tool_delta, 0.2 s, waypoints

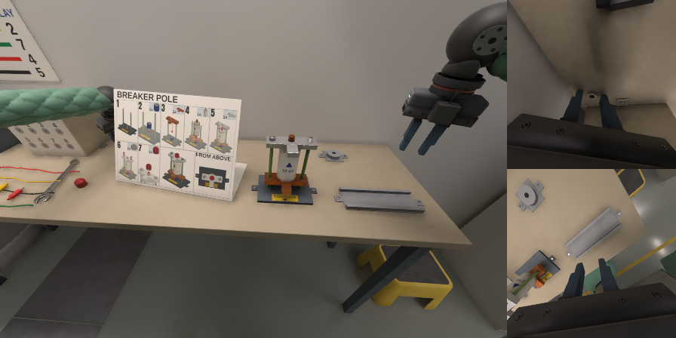R 373 241 367, 0 100 0, 87 0 -49, 27. L -610 434 738, -38 90 22, -51 0 -86, 31. Camera 454, 0 64 76, 100 0 0

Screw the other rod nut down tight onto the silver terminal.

R500500500 L500501504500500500500
